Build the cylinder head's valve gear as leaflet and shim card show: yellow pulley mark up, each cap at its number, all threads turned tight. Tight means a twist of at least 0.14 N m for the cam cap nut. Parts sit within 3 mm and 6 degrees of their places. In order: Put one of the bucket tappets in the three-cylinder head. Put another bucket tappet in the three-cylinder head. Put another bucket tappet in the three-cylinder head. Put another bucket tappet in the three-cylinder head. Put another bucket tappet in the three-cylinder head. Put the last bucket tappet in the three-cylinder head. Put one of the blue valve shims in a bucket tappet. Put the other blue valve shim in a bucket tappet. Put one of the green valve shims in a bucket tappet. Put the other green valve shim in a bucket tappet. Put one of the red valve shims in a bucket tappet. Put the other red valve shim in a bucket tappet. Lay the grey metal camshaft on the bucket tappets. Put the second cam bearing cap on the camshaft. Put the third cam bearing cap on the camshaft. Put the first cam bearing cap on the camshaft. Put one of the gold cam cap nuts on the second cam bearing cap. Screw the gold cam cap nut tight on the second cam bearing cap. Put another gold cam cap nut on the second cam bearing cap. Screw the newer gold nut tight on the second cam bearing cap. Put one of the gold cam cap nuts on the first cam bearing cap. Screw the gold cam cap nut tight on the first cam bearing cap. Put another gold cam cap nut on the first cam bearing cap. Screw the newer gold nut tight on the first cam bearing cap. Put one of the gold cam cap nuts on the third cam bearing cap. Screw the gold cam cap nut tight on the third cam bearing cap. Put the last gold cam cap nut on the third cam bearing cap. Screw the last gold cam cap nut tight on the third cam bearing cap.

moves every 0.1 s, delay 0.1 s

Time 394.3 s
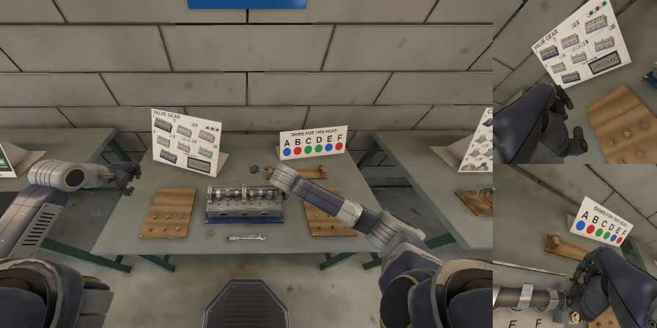C549 R534650350500600500536500593003t515533606i518559608m507545563r490541556l478541551e592608285 L399625333500600500502500400020t517478606i517428608m506457574r490460566l478461560e382594233 E500549

Rt501496500i499506500m500499505r500499502l500499504
Rt502498500m500499506r500499506l500499503
Rt502499500m500501507r500500505l501499506
R500499499m500500506r500500503l501499504
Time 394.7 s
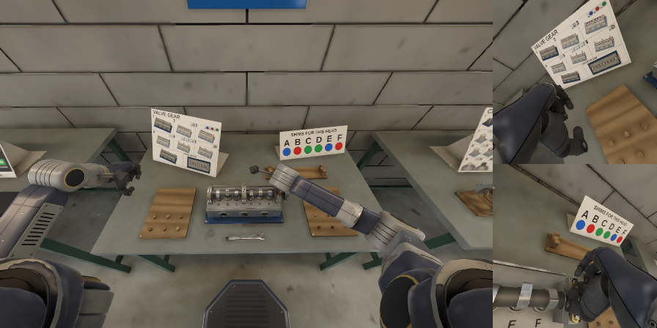C549 R534650350500600500536500593011t516529607i518565608m507544567r490540559l478540554e592608285 L399625333500600500502500400020t517478606i517428608m506457574r490460566l478461560e382594233 E500549

R500498499i500499500m500500505r500500502l501499504
R501491499r500500502l500500502e501494506
R503483499r500500502l500500502
R509478496500499500500r500500502
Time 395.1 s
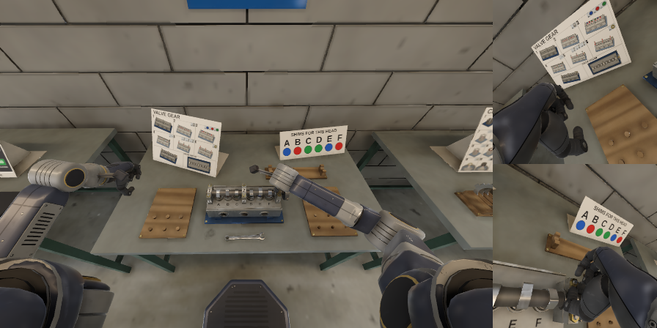C549 R533648350500600500536500593011t517528607i517565608m507544573r490540563l479539559e592607285 L399625333500600500502500400020t517478606i517428608m506457574r490460566l478461560e382594233 E500549

R517477492500496500500r500500502
R529481488500493500500
R539485484500491500500e534491467
R545486481500490500500e536489458
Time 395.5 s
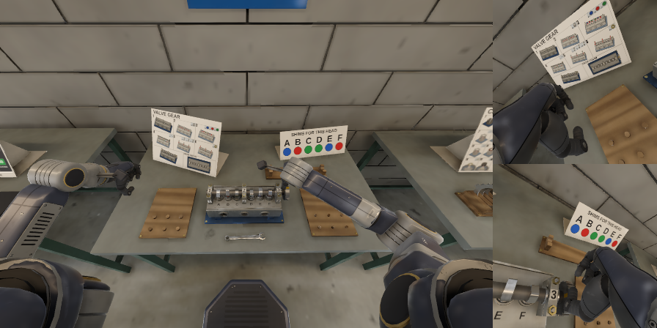C549 R541639347500600500530500595011t517528607i517565608m507544574r490540566l479539560e600604281 L399625333500600500502500400020t517478606i517428608m506457574r490460566l478461560e382594233 E500549

R546486481500489500500e533488453
R546486481499489500500e530486450
R546486481499489500500e524484449
R543487482500489500500e518484451
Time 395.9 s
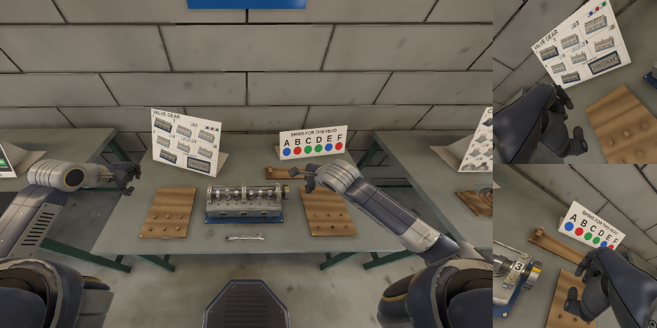C549 R560633339500600500514500599011t517528607i517565608m507544574r490540566l479539560e614599261 L399625333500600500502500400020t517478606i517428608m506457574r490460566l478461560e381594233 E500549

R539488484500491500500e514485456
R530491487500493500500e508487468
R520494491500495500500
R510497496
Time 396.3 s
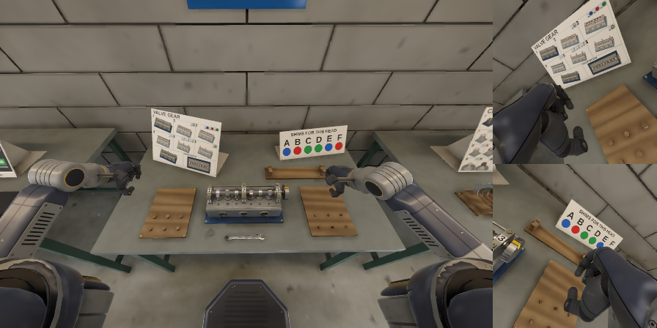C549 R577628333500600500500500600011t517528607i517565608m507544574r490540566l479539560e620593242 L399625333500600500502500400020t517478606i517428608m506457574r490460566l478461560e381594234 E500549

hold
R500499499
hold
hold
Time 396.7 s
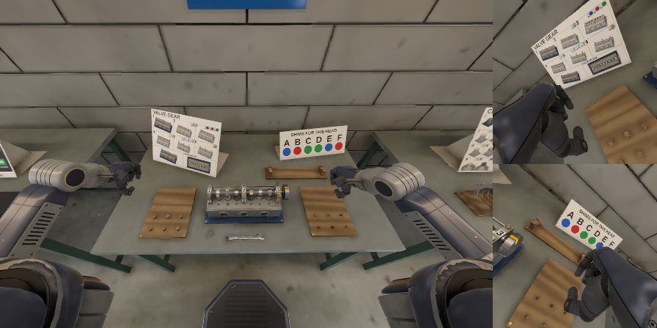C549 R579628332500600500498500600011t517528607i517565608m507544574r490540566l479539560e621592240 L399625333500600500502500400020t517478606i517428608m506457574r490460566l478461560e381594233 E500549

hold
hold
hold
hold
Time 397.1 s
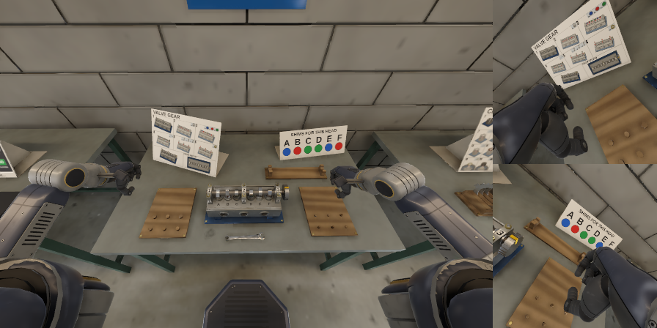C549 R579628332500600500498500600011t517528607i517565608m507544574r490540566l479539560e621592240 L399625333500600500502500400020t517478606i517428608m506457574r490460566l478461560e381594233 E500549

hold
hold
hold
hold
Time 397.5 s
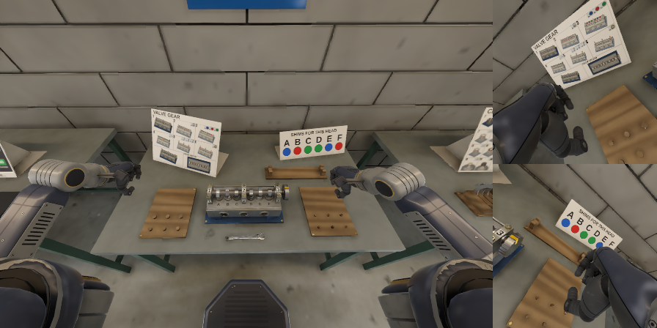C549 R579628332500600500498500600011t517528607i517565608m507544574r490540566l479539560e621592240 L399625333500600500502500400020t517478606i517428608m506457574r490460566l478461560e381594233 E500549

done
